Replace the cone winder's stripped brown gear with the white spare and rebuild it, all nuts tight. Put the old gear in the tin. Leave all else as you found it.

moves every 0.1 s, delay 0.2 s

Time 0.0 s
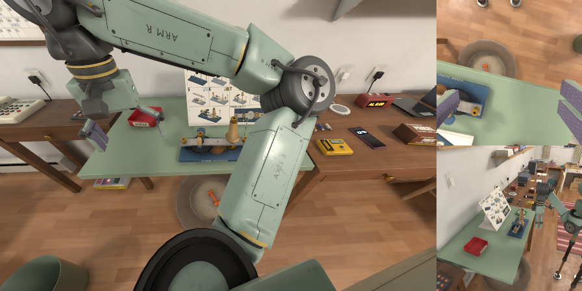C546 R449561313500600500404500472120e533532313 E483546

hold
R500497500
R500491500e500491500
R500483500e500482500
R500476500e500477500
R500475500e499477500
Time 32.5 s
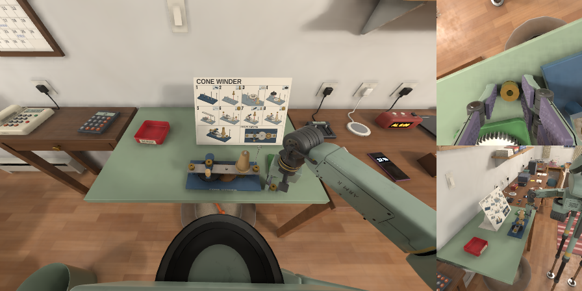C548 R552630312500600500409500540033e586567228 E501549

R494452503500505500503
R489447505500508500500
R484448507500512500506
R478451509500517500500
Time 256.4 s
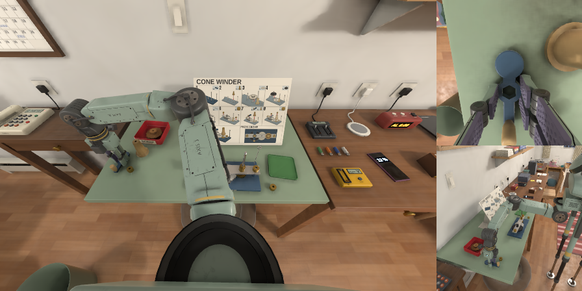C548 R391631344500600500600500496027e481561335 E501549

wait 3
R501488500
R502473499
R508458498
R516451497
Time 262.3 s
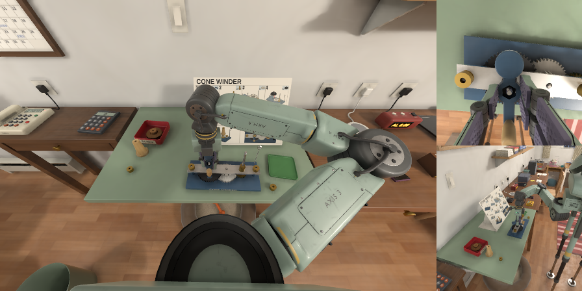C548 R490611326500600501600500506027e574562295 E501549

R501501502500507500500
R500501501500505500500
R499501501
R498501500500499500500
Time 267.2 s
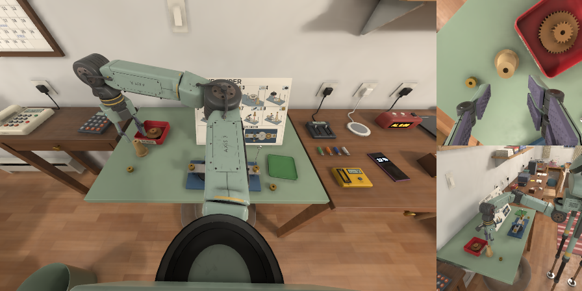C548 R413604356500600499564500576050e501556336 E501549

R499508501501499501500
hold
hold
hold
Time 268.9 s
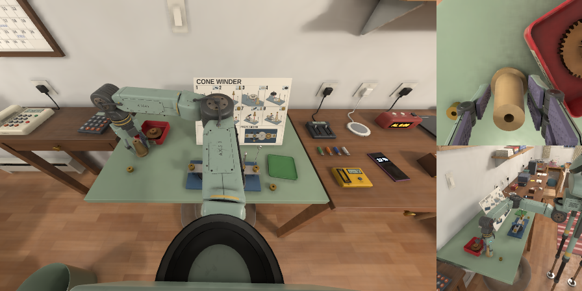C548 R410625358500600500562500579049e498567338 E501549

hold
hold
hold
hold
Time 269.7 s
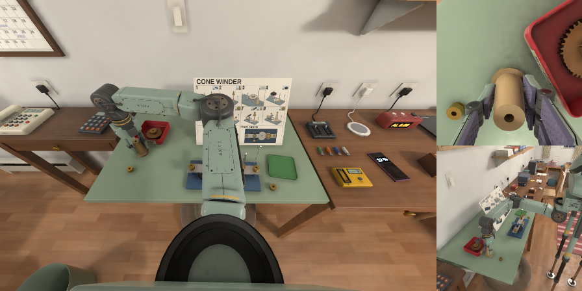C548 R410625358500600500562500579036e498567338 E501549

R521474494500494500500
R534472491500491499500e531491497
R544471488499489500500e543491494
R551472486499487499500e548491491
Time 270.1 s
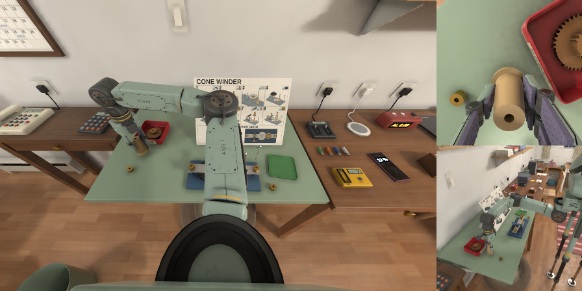C548 R414619356500600501559500581036e503563337 E501549

R555474485499485499500e551491487
R555476484499485499500
R557477484499485499500e552483477
R557478484499485499500e552481472
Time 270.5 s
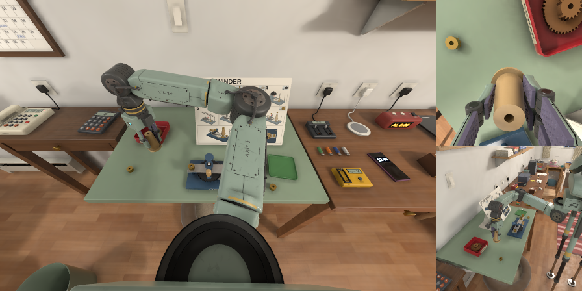C548 R434607351499600501542500591036e523559333 E501549

R556480484499485499500e548489471
R557480484499484499500e550485463
R557481485499485499500e546488461
R558481484499485499500e545490456
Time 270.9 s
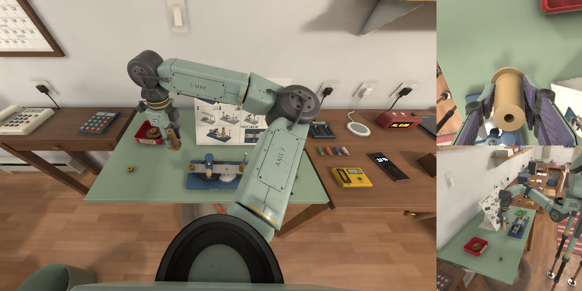C548 R459597343499600501521499598036e545554322 E501549

R556483484499485500500e541493454
R558482484499484499500e539492449
R558482483499484499500e535495447
R557484484499485499500e529493444
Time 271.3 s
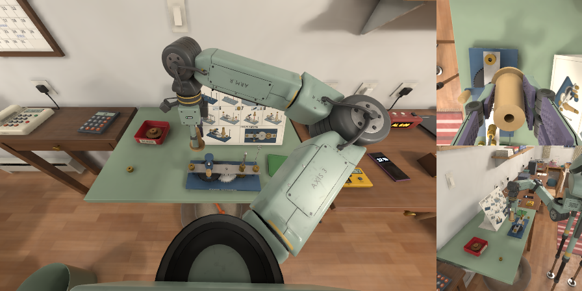C549 R483589337499600501499499600036e565549303 E501549

R556486485499485499500e525492441
R553487485499486500500e519495445
R543491488500488500500e513497455
R530496492500492499500e506495468
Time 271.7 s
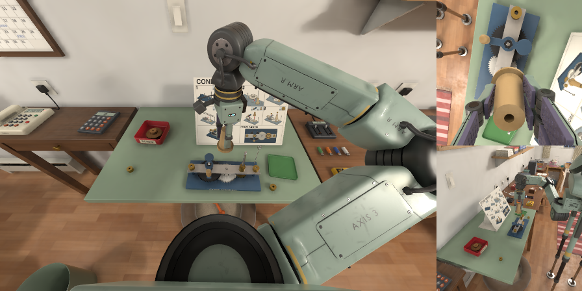C548 R507582329500600500476500597036e578547279 E501549

R517502496499495499500e503497482
R507507498
hold
R500502500
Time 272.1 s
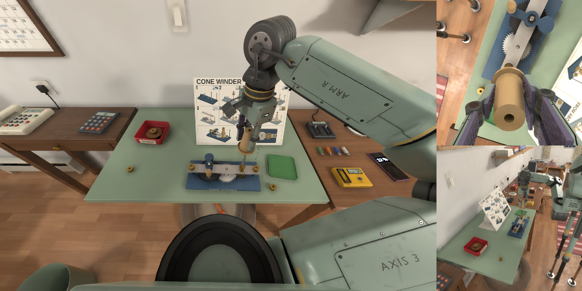C548 R521580325499600500463500593036e582546264 E501549

hold
hold
R500501500
R500503500
R500505501
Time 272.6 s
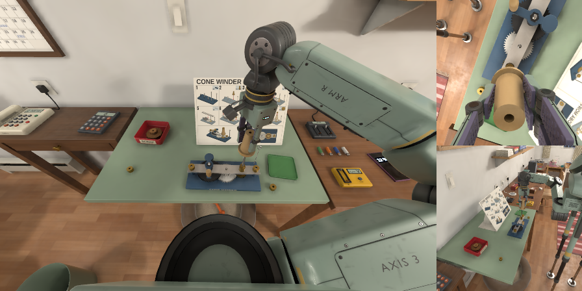C548 R522582325500600500463500593036e582547263 E501549

R500505501
R499505500
R499505500501500500500
R500506500
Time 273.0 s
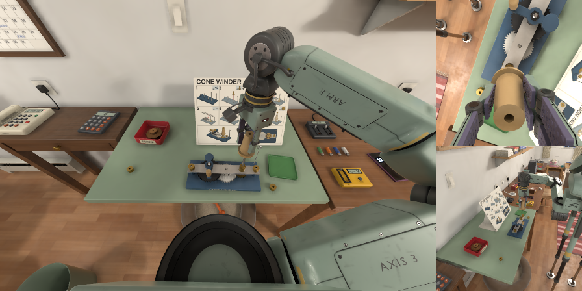C548 R522584325500600500463500593036e582548263 E501549

R501506500
R500505500
R500505500
R500505500
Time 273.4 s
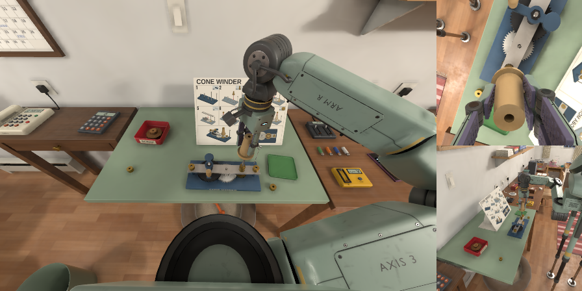C548 R522587325500600500463499593036e583549263 E501549

R500505500
R500505500
R500505500
R500505500
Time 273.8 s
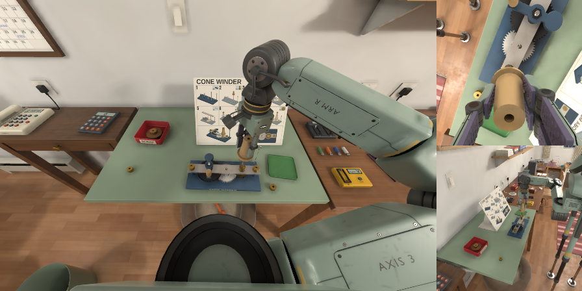C548 R522589325500600500463500593036e583550263 E501549

R500499500
hold
hold
hold
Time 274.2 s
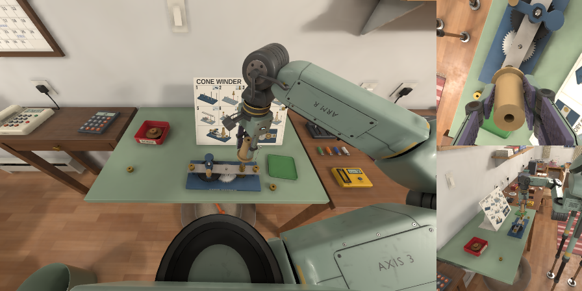C549 R522589325500600500463499593036e584551263 E501549

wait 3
R500501501
R499501501
R499501500
hold
R499501499
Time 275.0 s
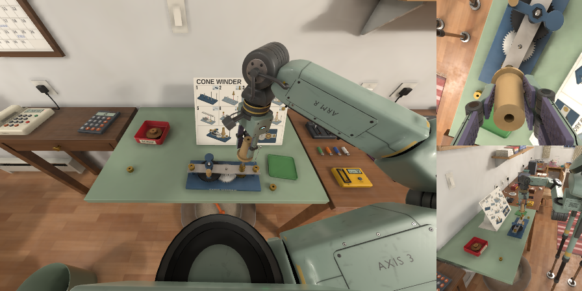C548 R522590326500600500463500593036e583550263 E501549

R500501498
R501501499
hold
R501501500
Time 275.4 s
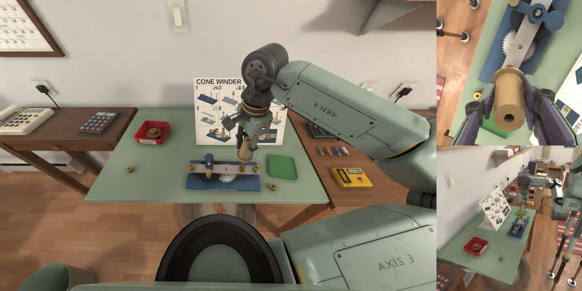C548 R521590325500600501463499593036e584551263 E501549

R501501501
R501501501
R500501501
R499501501500500500500
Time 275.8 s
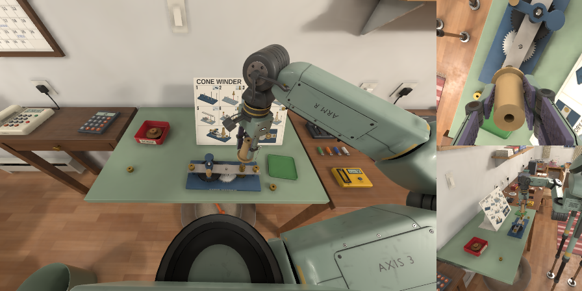C548 R522590325500600500463499593036e584551263 E501549

hold
R499500500
R499501500
R500501500
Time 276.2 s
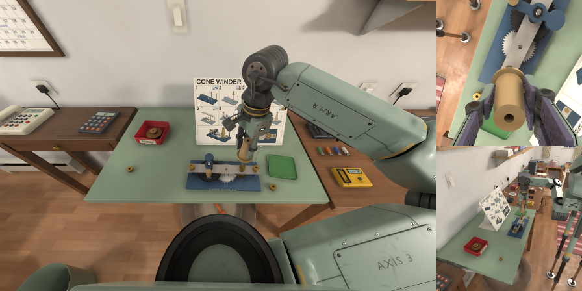C548 R522591326500600500463500593036e584551263 E501549

hold
hold
R500501500
R500503500
R500505500
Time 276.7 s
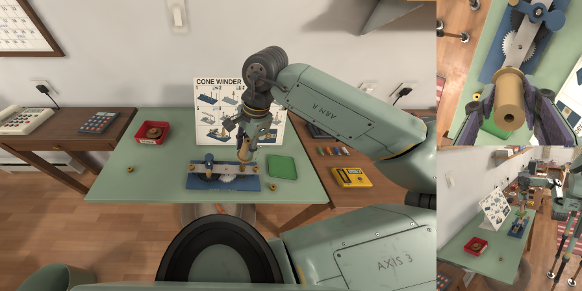C548 R522591325500600500463500593036e584551263 E501549

R500506500
R500505500
R500505500
R500505500
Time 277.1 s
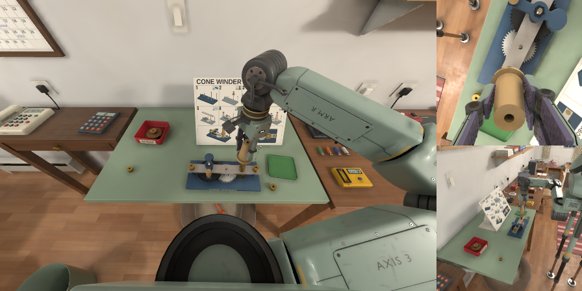C548 R522593325499600500463500593036e584552263 E501549

R500505500
R500505500
R500505500
R500505500
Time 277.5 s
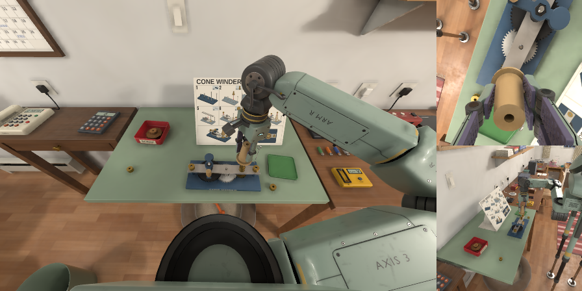C548 R522595325500600500463500593036e584554263 E501549

R500505500
R500505500
R500505500
R500505500
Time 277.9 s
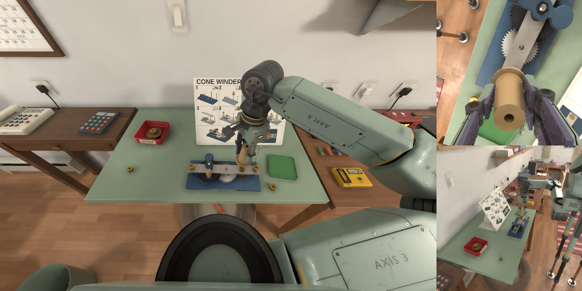C548 R522598325499600500463500593036e585555263 E501549

R500504500
R500504500
R500505500
R500505500
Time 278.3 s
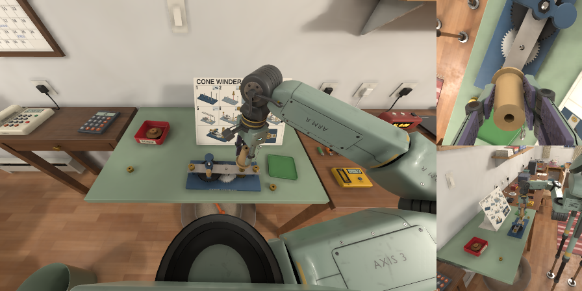C548 R522600325499600500463500593036e585556263 E501549

R500505500
R500505500
R500505500
R500505500
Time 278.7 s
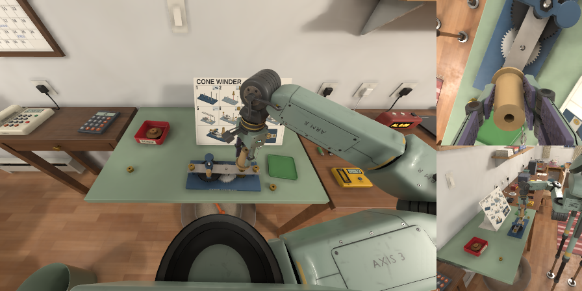C548 R522602325500600500463500593036e585557263 E501549

R500505500
R500505500
R500505500
R500500500
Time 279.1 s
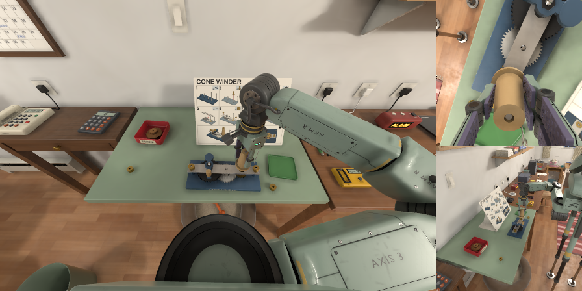C548 R522604325499600500463500593036e586558263 E501549

hold
hold
hold
hold
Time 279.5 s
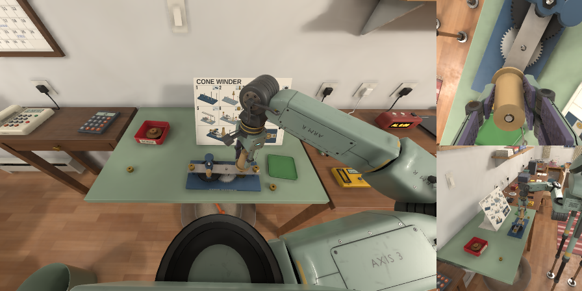C548 R522605326499600500463500593036e586558263 E501549

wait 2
R499500499500497500500
R499500499500492500500
R500501499500490500500
R500501499500492500500
hold
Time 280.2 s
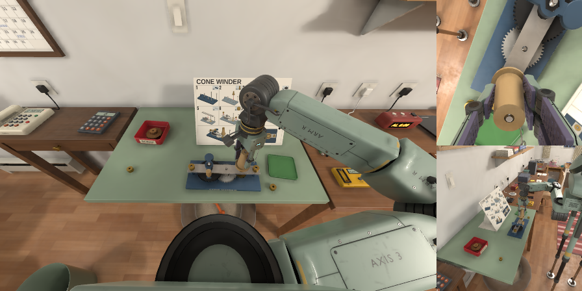C548 R521605325499600500457500591036e586559263 E501549

R501501500
R501501500500504500500
R500501501500508500500
R500501501500510500500
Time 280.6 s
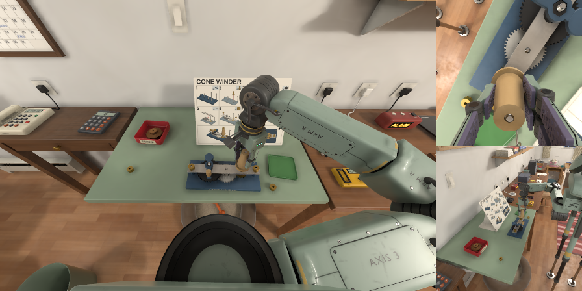C548 R522605325499600500451500587036e586560263 E501549

R499501501500512500500
R499500501500512500500
R499500500500511500500
R499500499500508500500
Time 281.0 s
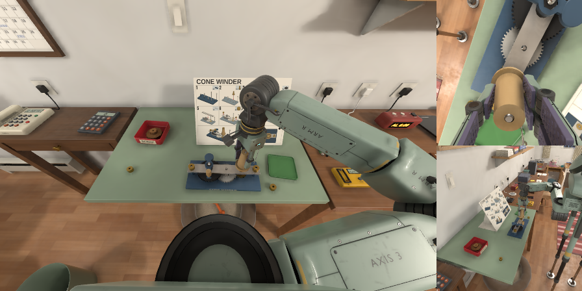C548 R522605325499600500464500593036e586558263 E501549

R499501499500504500500
R499501499500500500500
R500501499500496500500
R500501499500492500500
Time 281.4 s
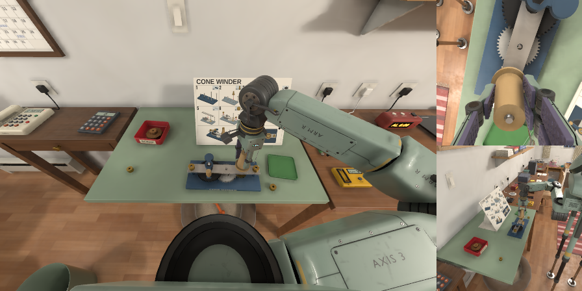C549 R521605325500600500475500597036e585557263 E501549

R500501500500490500500
R499500500500492500500
R500500500500496500500
hold
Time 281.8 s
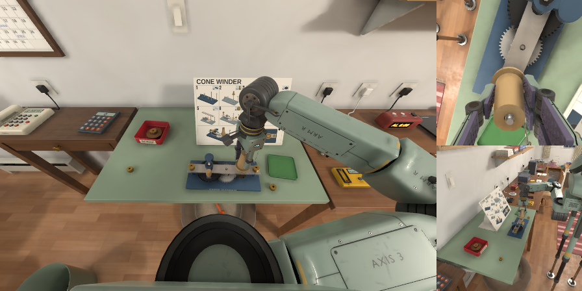C548 R522606325500600500466500594036e586558263 E501549

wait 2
R500501500
R500502500
R500503500
R500503500
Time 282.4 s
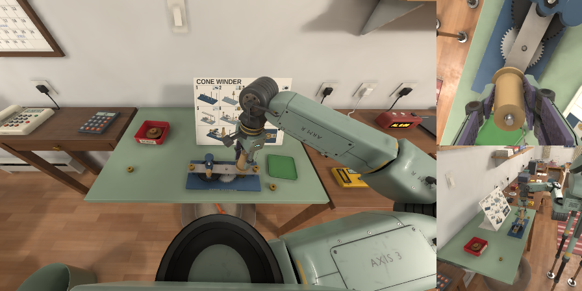C548 R522606325500600500463500593036e586559263 E501549

hold
hold
R500500500500500500514
hold
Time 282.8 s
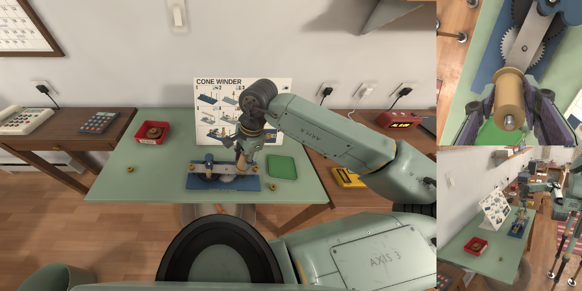C548 R522607325500600500463500593036e586559263 E501549

hold
hold
hold
hold
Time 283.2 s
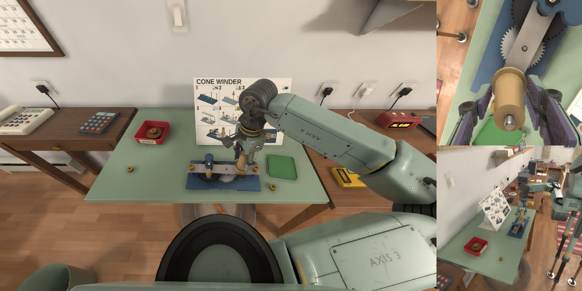C548 R522607325500600500463500593050e586559263 E501549

R500488500
R500476500
R499468500
R499468500
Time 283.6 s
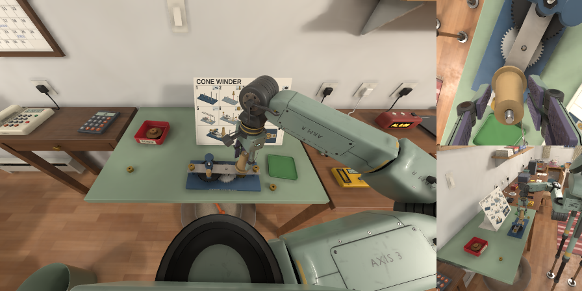C549 R522603325500600500463500593050e586559263 E501549

R499472500
R497479501500499500500
R486490501500496500500
R474498502500494500497
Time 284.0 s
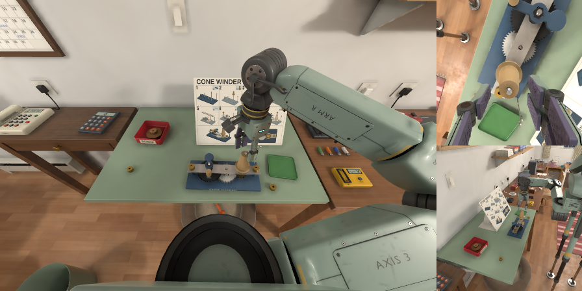C548 R521591325500600500463500593050e584552264 E501549

R459504503500490500500
R448507503500487500496
R442509503500486500500e476487548
R440510504500485501500e470487550
